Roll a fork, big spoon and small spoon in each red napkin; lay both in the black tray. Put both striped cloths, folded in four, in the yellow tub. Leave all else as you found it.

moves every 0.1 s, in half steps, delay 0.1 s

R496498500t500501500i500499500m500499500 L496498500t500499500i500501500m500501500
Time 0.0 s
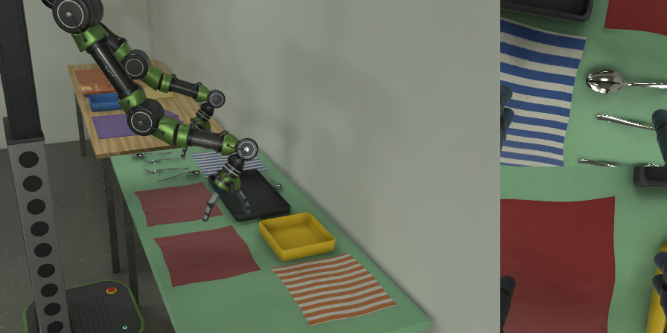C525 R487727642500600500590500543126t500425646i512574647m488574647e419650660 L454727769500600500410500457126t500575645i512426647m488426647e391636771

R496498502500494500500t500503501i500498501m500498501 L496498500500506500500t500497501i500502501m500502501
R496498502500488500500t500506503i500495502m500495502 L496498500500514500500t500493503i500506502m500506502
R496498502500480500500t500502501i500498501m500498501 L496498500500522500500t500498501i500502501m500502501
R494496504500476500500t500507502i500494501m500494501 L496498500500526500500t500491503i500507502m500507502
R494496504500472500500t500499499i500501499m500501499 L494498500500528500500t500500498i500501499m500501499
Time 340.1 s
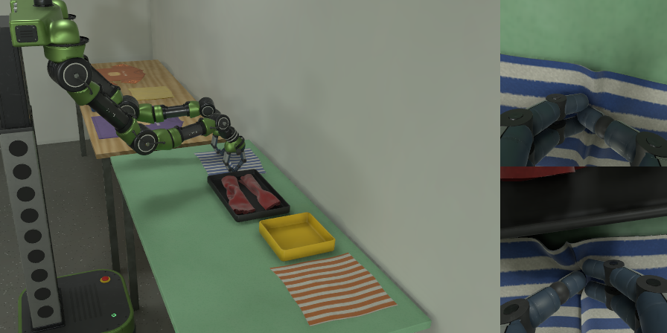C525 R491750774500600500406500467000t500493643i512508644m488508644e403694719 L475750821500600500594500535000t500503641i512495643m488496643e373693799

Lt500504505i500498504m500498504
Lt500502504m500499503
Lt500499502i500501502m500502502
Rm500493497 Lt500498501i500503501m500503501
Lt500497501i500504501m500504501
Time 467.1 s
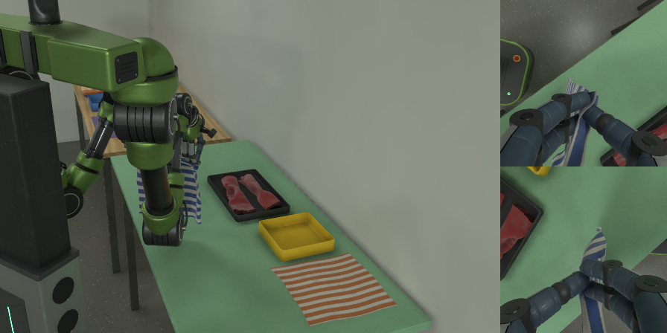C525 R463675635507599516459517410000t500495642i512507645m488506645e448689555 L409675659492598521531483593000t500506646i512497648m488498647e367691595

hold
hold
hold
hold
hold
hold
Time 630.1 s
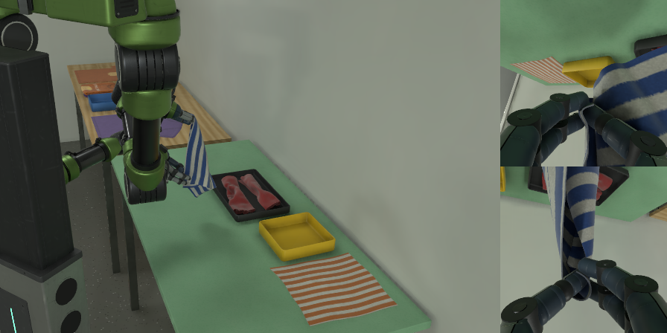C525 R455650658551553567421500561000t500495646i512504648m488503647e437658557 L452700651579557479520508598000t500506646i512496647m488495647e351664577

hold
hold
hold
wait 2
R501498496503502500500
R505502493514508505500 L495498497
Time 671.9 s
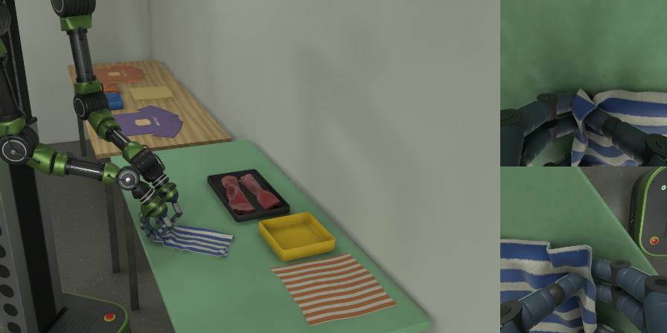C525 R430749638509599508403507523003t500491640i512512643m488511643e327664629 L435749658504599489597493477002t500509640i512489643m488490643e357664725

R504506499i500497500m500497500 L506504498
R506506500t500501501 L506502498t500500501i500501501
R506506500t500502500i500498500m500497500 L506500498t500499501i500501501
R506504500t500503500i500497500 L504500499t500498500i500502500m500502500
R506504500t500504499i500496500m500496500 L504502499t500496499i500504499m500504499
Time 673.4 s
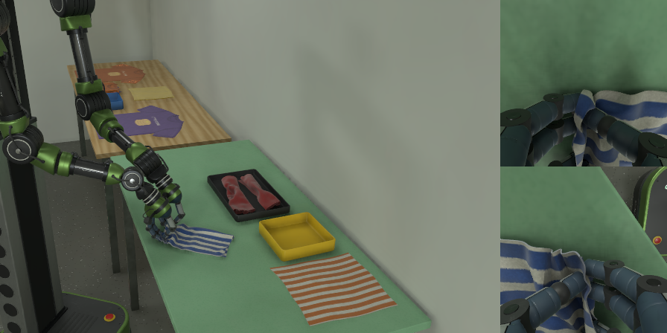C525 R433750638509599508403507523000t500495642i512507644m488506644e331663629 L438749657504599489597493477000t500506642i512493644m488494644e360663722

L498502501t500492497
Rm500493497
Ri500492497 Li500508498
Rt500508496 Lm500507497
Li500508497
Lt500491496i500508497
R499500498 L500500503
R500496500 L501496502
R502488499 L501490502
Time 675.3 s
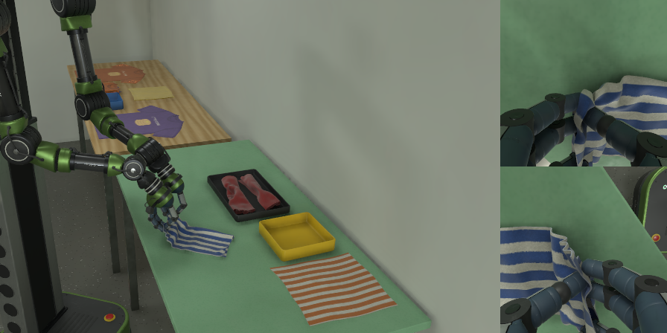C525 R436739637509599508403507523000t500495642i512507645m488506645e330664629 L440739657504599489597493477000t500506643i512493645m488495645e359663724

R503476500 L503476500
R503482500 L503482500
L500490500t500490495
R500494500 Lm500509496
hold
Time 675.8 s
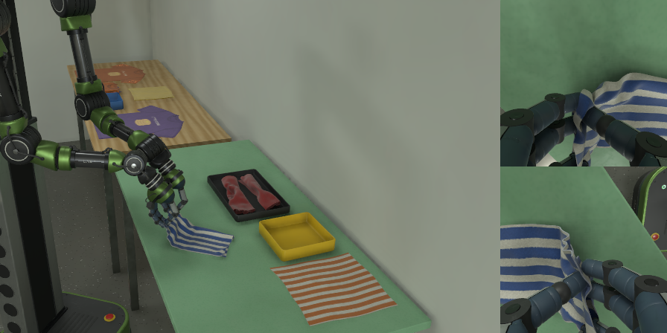C525 R436735637509599508403507523000t500495642i512507645m488506645e330664629 L441735657504599489597493477000t500505643i512493645m488494645e359663724

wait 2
L498498501
R500492500 L501492502
R506480498 L507480499
R513468497 L513466499
R517460496499500498500 L517458498500500497500
R519452494500502497500 L520452499500502497500
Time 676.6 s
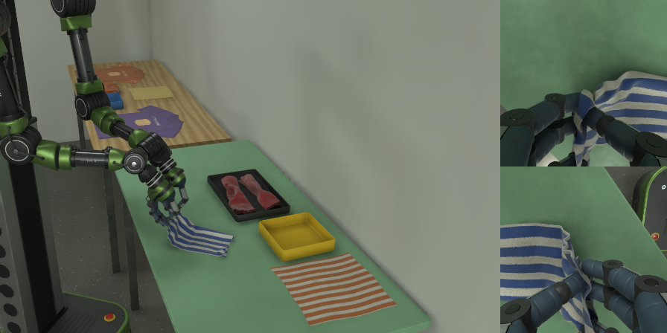C525 R437733637509599508403507523000t500495642i512507645m488506645e330664629 L442733656504599489597493477000t500505643i512493645m488495645e359663724

R519448494 L523448496
R522442494500502497500 L524442497499502498500
R526436493 L529434496497502497500i500510496
R528428492499502496500 L529428496499502496500
R529424491 L531424497499502496500
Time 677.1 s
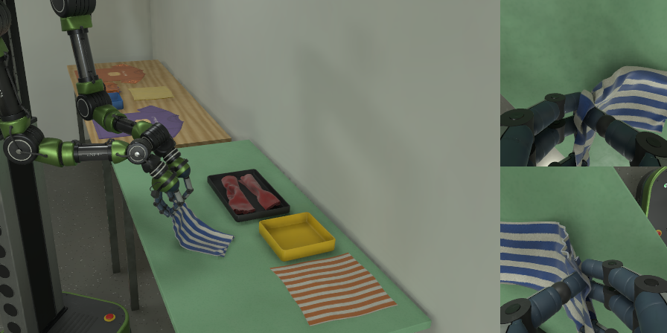C525 R442723636511599508403509524000t500495642i512507645m488506645e332663629 L447723656506599488597492476000t500505643i512493645m488495645e361663723

R528420492499502496500 L531420497499502496500
R530418492499502496500 L531418497499502496500
R530416492499502496500 L533416495499502496500
R529416494499502496500 L533414495499502496500
R528418492499502496500 L530416495499502496500
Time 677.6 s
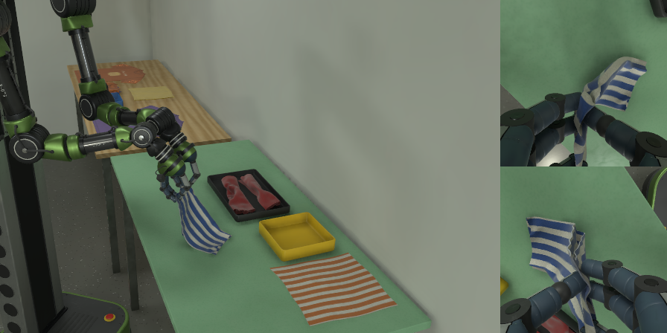C525 R448707634514599507404512525000t500495642i512507645m488506645e337662629 L453707654509599487596488475000t500505643i512493646m488495645e364662720

R526422493497502497500 L529420496499502496500
R523426493497502497500 L526424496499502496500
R522430494497500497500 L523430496499500496500
R520436496499500496500 L521436497499500496500
R517442496499500496500 L517442498499500496500
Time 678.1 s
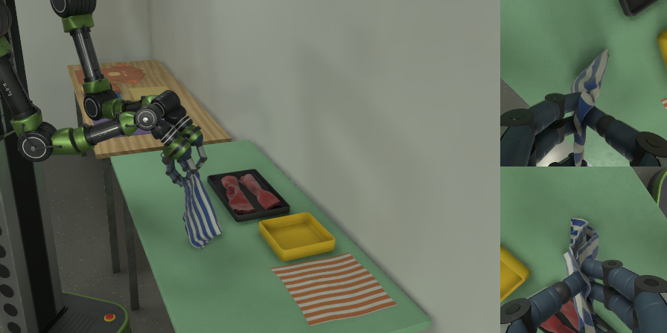C525 R454692633516598506405514526000t500495642i512507645m488506645e344661629 L459692653511598486595485474000t500505643i512493646m488494645e370660717

R516446497 L517446498499500496500
R513450497499500496500 L514450498
R511460498 L511460501500500497500
R506476498
hold
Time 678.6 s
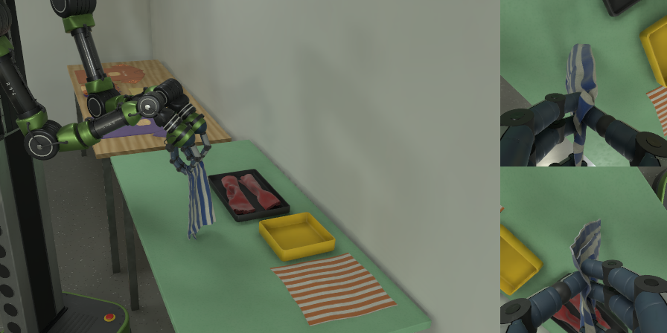C525 R457682632519598506405517526000t500495642i512507645m488506645e348659629 L463682652514598485595483474000t500505643i512493646m488495645e373659714

L498496501
L498498501
hold
hold
hold
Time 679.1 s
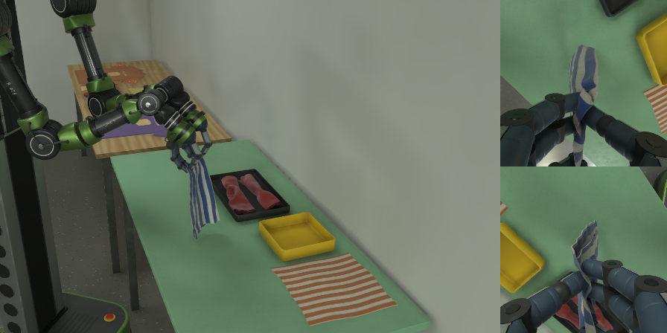C525 R458680632519598506405517526000t500495642i512507645m488506645e349659629 L463680652514598485595483474000t500505643i512493646m488494645e374658714

hold
hold
hold
hold
hold
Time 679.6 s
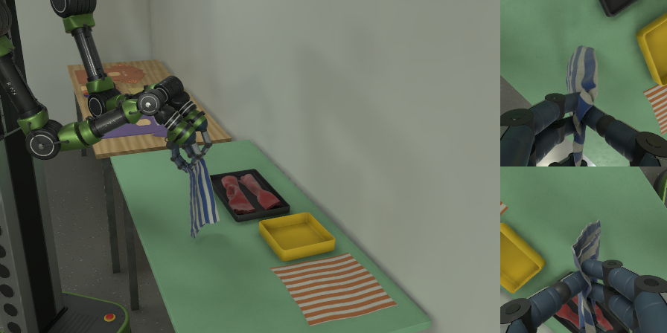C525 R458680632519598506405517526000t500495642i512507645m488506645e349659629 L463680652514598485595483474000t500505643i512493646m488494645e374658714

hold
hold
hold
hold
hold
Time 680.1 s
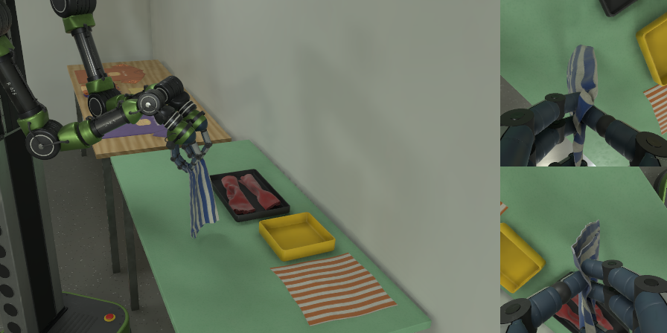C525 R458680632519598506405517526000t500495642i512507645m488506645e349659629 L463680652514598485595483474000t500505643i512493646m488494645e374658714

hold
hold
hold
hold
hold
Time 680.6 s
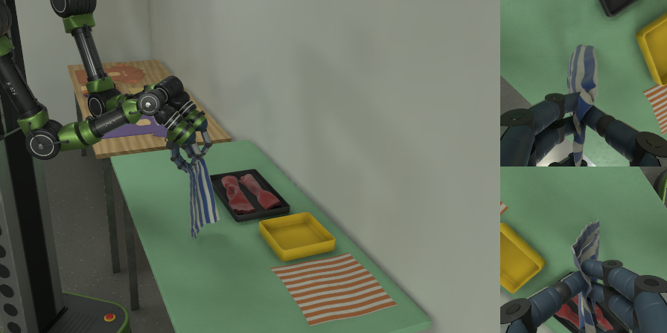C525 R458680632520598506405517526000t500495642i512507645m488506645e349659629 L463680652514598485595483474000t500505643i512493646m488494645e374658714

hold
hold
hold
hold
hold
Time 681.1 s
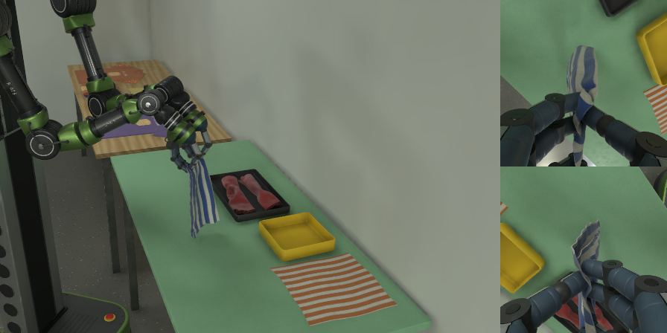C525 R458680632520598506405517526000t500495642i512507645m488506645e349659629 L463680652514598485595483474000t500505643i512493646m488494645e374658714

hold
hold
R482498507 L484498509
R466498513 L466498516
R446498520500502500500 L446498523
R433498526 L434498528
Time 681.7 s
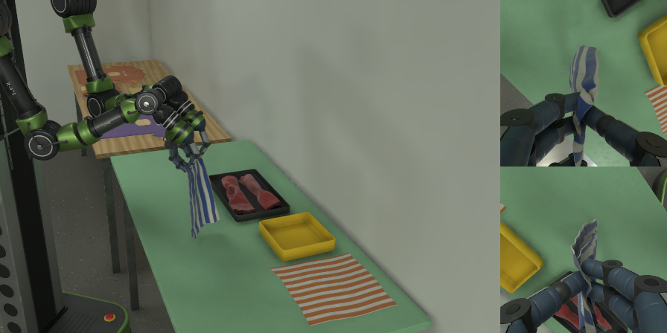C525 R455680633520598506405517526000t500495642i512507645m488506645e348660629 L461680653514598486595483473000t500505643i512493646m488494645e373659715

R421496531 L423498533
R414498535 L415496536
R408498537 L411496538
R408498537498502501500 L408498537
R411498535 L412498536
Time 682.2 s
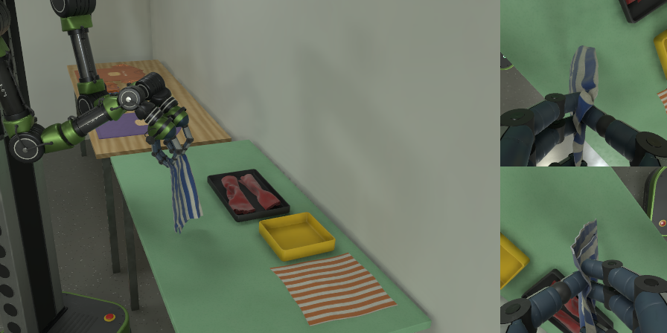C525 R440680640520598505405518527000t500495642i512507645m488506645e336663630 L446679659514598485595482474000t500505643i512493646m488495645e362663722

R420496533 L420498533500502500500
R429498528 L430498529
R442498524 L440498526
R459500517 L459498517
hold
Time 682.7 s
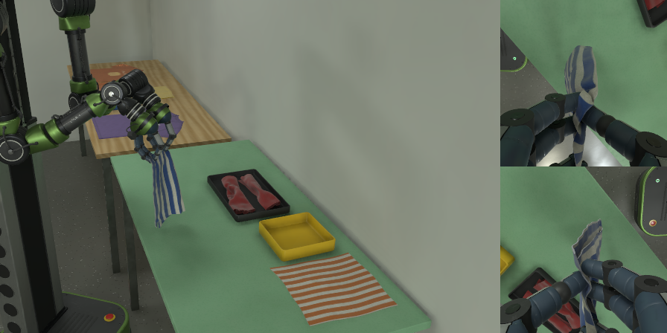C525 R426679645520598505406518528000t500495642i512507645m488506645e324664629 L432679665514598485595482473000t500505643i512493646m488495645e351664731

L490500504
hold
R497500500
hold
hold
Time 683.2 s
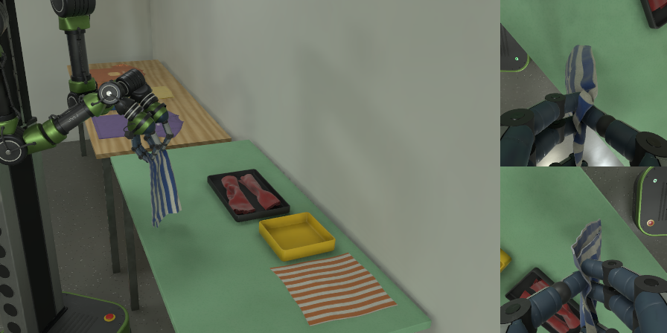C525 R425679646519598505405517528000t500495642i512507645m488506645e322664629 L430679666514598485595482473000t500505643i512493646m488495645e349664733

B501498502
B507492508
B516483516
B525474525
L507502489501500502500 B533466532
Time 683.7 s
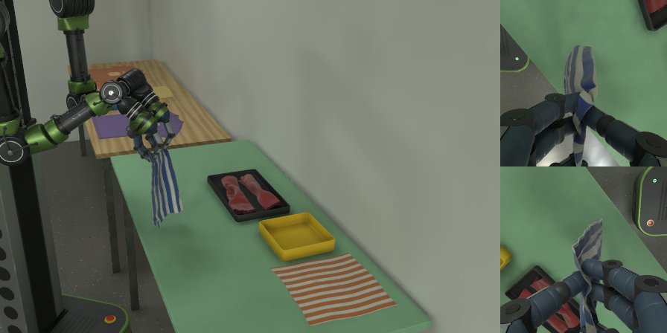C525 R427679646520598505405518524000t500495642i512507645m488506645e325664625 L432679666515598485595482476000t500505643i512493646m488495645e350664730

B540460539
B545455543
B547453546
B547453546
B546455545
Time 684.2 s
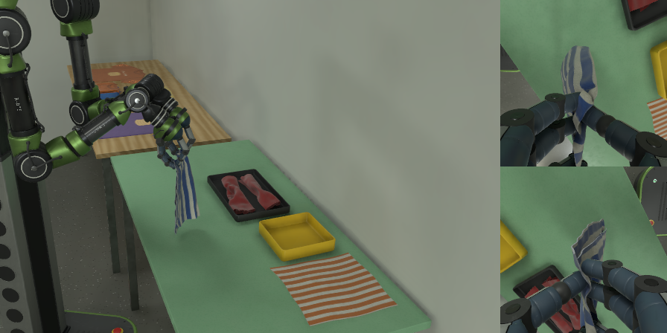C525 R449679635518598508402517510000t500495642i512507645m488506645e348664602 L452679655516598488598483490000t500505643i512493646m488495645e359664709

B542458541
B536464536
B529471529
B521479520
B511488511
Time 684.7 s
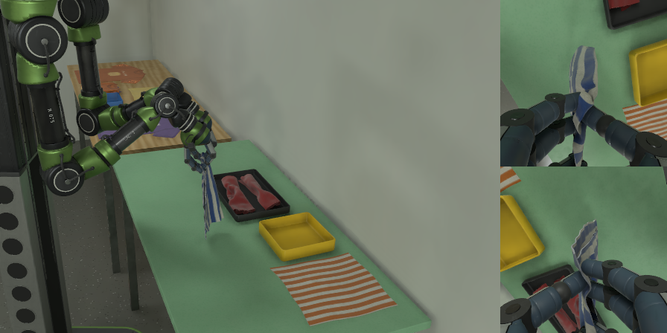C525 R469679630517598511401517498000t500495642i512507645m488506645e374664583 L469679650517598490598483503000t500505643i512493646m488495645e370664691

B504493506
B504489508
B510478516
B516467526
B521456534
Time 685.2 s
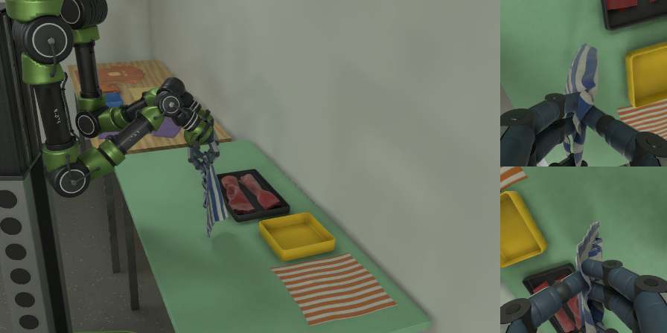C525 R471678630517598510402518493000t500495642i512506645m488506645e381664577 L470679650518598490598482507000t500505643i512493646m488495645e372664685

B526448540
B529442544
B530440546
B529441546
B528444545
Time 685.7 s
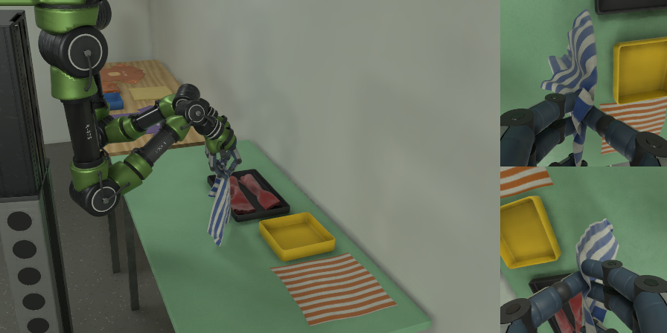C525 R489679619514598514404517479000t500495642i512506645m488506645e404664557 L485679639519598494596483522000t500505643i512493646m488495645e380664661

B526448541
B522454536
B518464528
B512475520
B506486510
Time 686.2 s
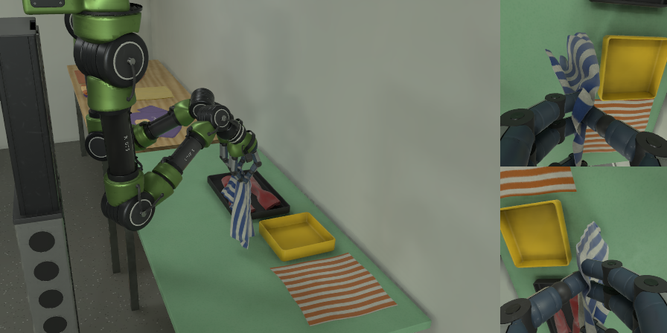C525 R503679614512598515407517466000t500495642i512506645m488506645e429664540 L496679633519598497593483534000t500505643i512493646m488495645e390664641

hold
hold
hold
hold
hold
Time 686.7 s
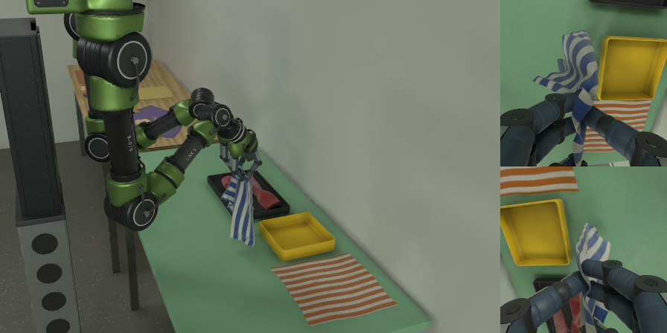C525 R503679615513598515408518465000t500495642i512506645m488506645e432664538 L496679634520598496592483535000t500505643i512493646m488495645e391664638

hold
hold
hold
hold
hold
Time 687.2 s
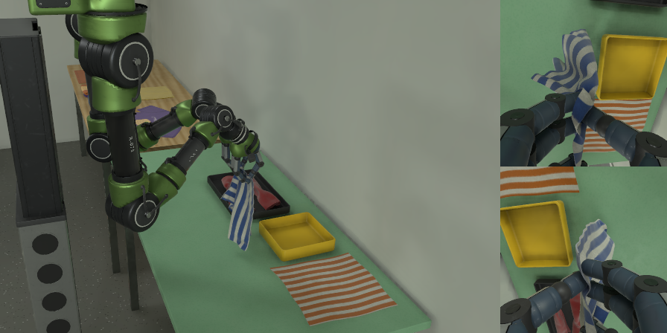C525 R504679614513598515408517465000t500495642i512506645m488506645e432664538 L497679633520598497592483535000t500505643i512493646m488495645e392664638

hold
hold
hold
hold
hold
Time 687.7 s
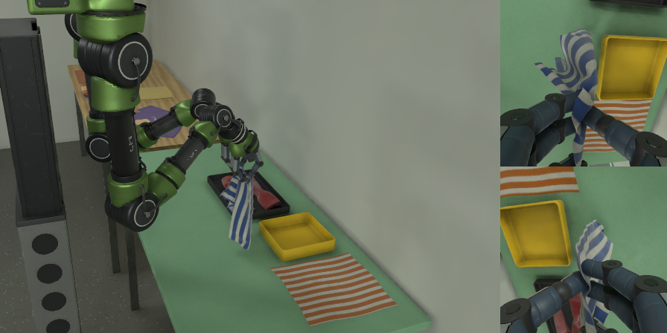C525 R504679614513598515408517465000t500495642i512506645m488506645e432664538 L497679633520598496592483535000t500505643i512493646m488495645e392664638

hold
hold
hold
hold
hold
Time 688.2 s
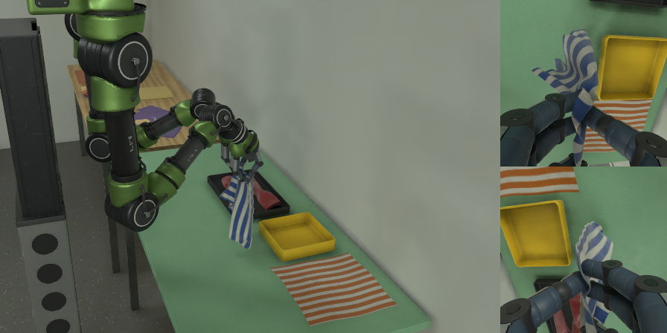C525 R504679614513598515408517465000t500495642i512506645m488506645e432664538 L497679633520598496592483535000t500505643i512493646m488495645e392664638

hold
hold
hold
hold
hold
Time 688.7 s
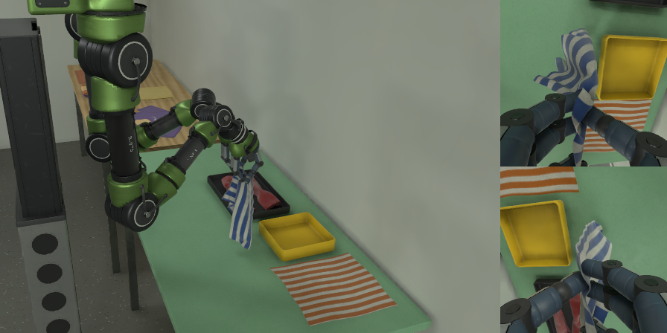C525 R504679614513598515408517465000t500495642i512506645m488506645e432664538 L497679633520598496592483535000t500505643i512493646m488495645e392664638

hold
hold
hold
hold
hold
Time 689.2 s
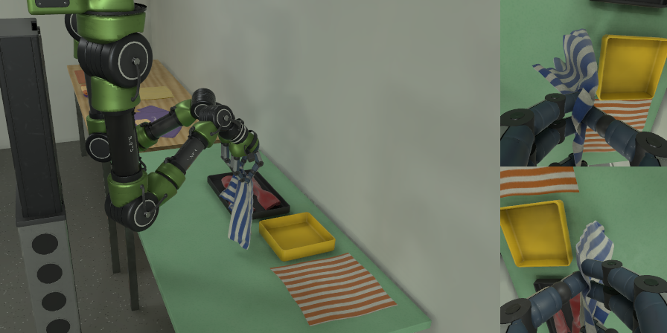C525 R504679614513598515408517465000t500495642i512506645m488506645e432664538 L497679633520598496592483535000t500505643i512493646m488495645e392664638

hold
hold
hold
hold
hold
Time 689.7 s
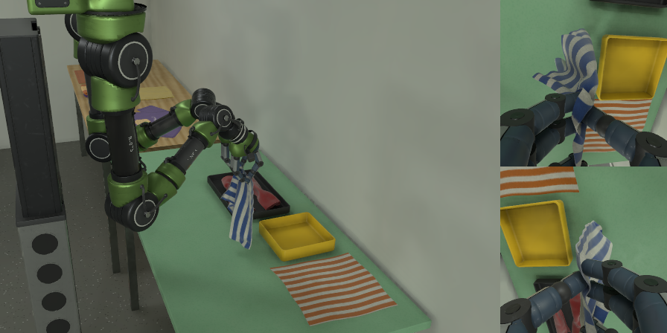C525 R504679614513598515408517465000t500495642i512506645m488506645e432664538 L497679633520598496592483535000t500505643i512493646m488495645e392664638

R500484500500500496500 L500484500502500496500
R504468502499502490500 L504468500501500492500
R508450503497502484500 L508450501503500486500
R512438505496504478500 L510438501503502482500
R515428507494506474500 L512428505502502478500
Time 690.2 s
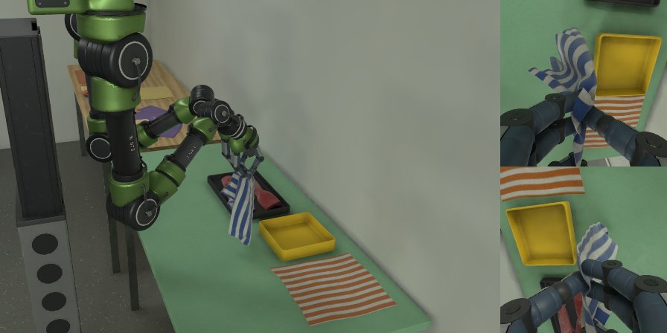C525 R505674614518597514409522466000t500495642i512506645m488506645e432664539 L498674633524597497591478535000t500505643i512493646m488495645e392664638

R515424509492506471500 L515422509500502474500
R515422513490508469500 L515422513498504472500
R513426515488508469500 L513428515496506472500
R511436515488508473500 L511436515494506474500
R509446513490508475500 L507446516494506476500
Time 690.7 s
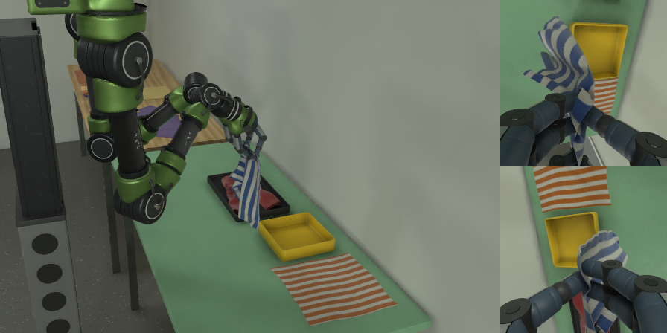C525 R509660617537593507413537468000t500495642i512506645m488506645e436664545 L501660635540591496587463533000t500505643i512493646m488495645e393664638

R505464510493506482500 L505464510495504482500
L500480506
hold
hold
R500500496
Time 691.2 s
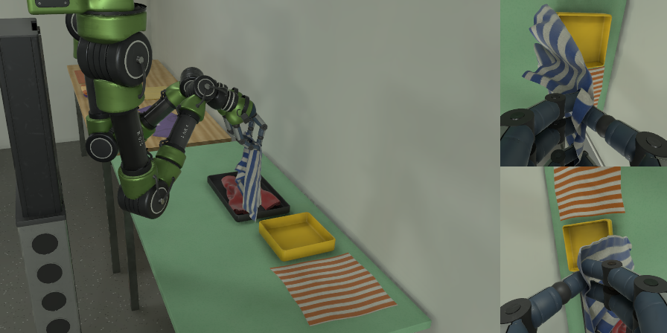C525 R510654618546589502416544469000t500495642i512506645m488506645e437663550 L503654637548587492584456532000t500505643i512493646m488495645e391664638

hold
hold
Li500509496
Lt500498498i500503497m500502498
Lt500509502i500493500m500491501
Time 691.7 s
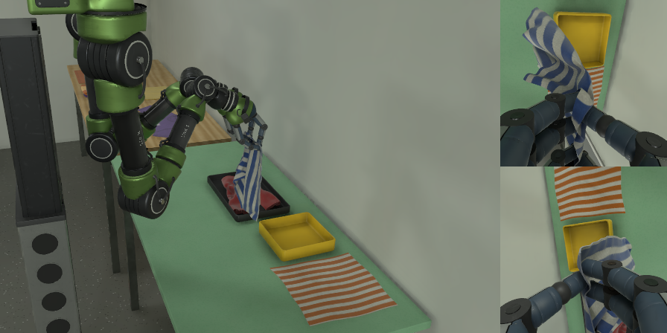C525 R510654618546589502416544469000t500495642i512506645m488506645e437663550 L503654637549587492584456532000t500505643i512493646m488495645e391664638

Lt500516503i500486501m500485501
L498500498t500517503i500485502m500485502
Ri500492497 Lt500510501i500491501m500491501
hold
hold
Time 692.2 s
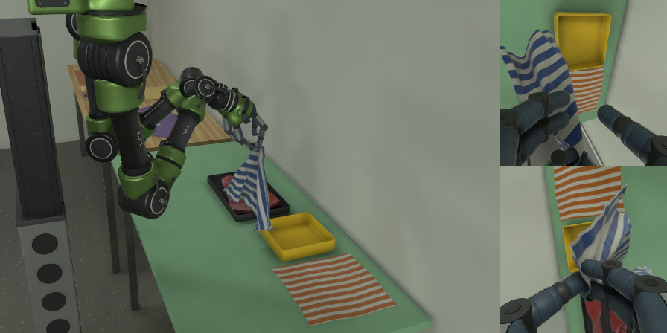C525 R510654618546589502416544469000t500495642i512506645m488506645e437663550 L503654637548587492584456532026t500522645i512479647m488479647e391664638

hold
Rt500509496
hold
Rm500491497
Rm500491496
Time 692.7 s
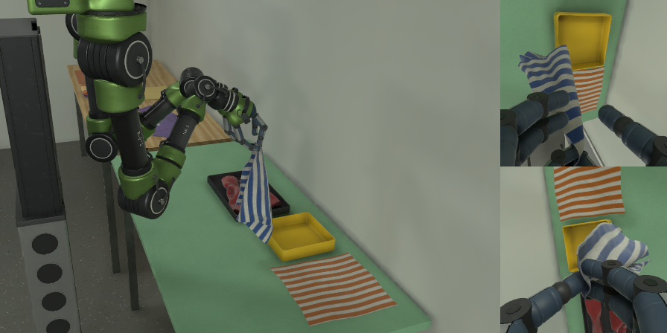C525 R510654618546589502416544469000t500495642i512506645m488507645e437663550 L503654637548587492584456532027t500523645i512479647m488479647e391664638

hold
Ri500491496m500491496
hold
hold
hold
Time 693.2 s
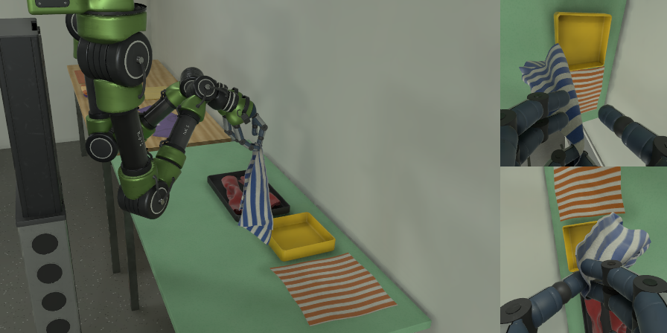C525 R510654618546589502416544469000t500495643i512506645m488506645e437663550 L503654637548587492584456532027t500523645i512479647m488479647e391664638

L498498496
hold
hold
hold
hold
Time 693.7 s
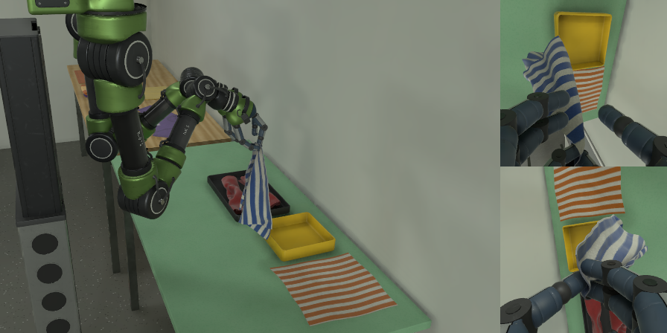C525 R510654618546589502416544469000t500495643i512506645m488506645e437663550 L503654637548587492584456532027t500523645i512479647m488479647e391664638

hold
hold
L489500519492500503500t500503500i500497500m500497500
L479502538484500503500t500504500i500496500m500495500
L468504554476500504500t500505500i500495500m500495500
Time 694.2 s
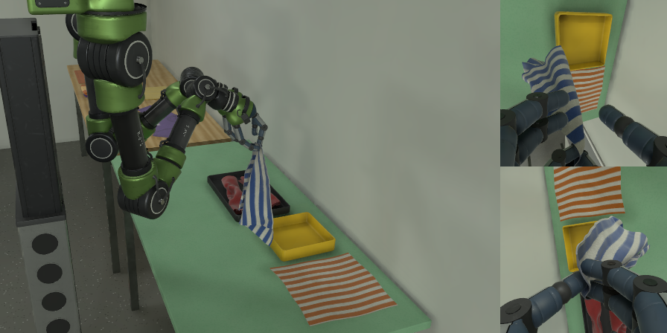C525 R510654618546589502416544469000t500495643i512506645m488506645e437663550 L502654638548587491584457533030t500524645i512477647m488477647e391664638

L462506559472500504500i500496500m500496500
L460510555468498502500t500503500i500496500m500497500
L459516547466496502500t500503500i500496500m500497500
L451536538462492503500
L444556530460490501500t500503500i500498500m500497500
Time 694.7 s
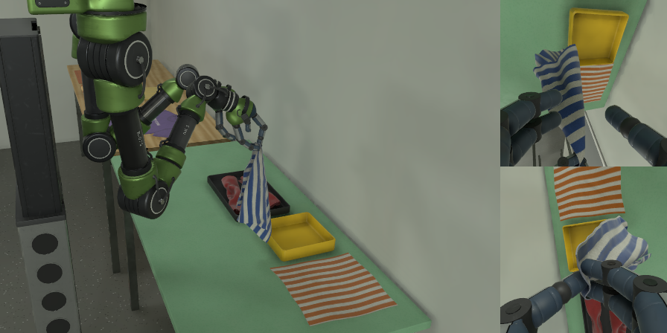C525 R510654618546589502416544469000t500495643i512506645m488506645e437663550 L495656648546585473585467541041t500530645i512471647m488472647e387664638

L433580521460486501500
L431598515458482499500
L434612507458476497500
L446616500458474497500
L461612493462472497500
